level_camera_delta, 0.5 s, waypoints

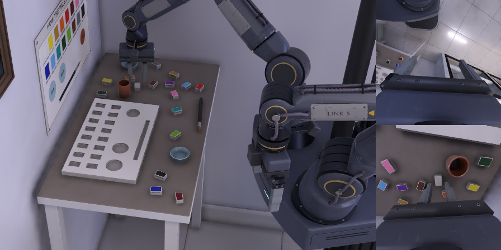R -130 1169 1711, 0 100 -1, -100 0 -6, 32. L 197 939 971, 0 100 0, 20 0 -98, 110. Base. Camera 1209, 2 62 78, 100 -3 0

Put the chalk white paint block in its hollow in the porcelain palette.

R499520496500500500500 L500500500 B500500500
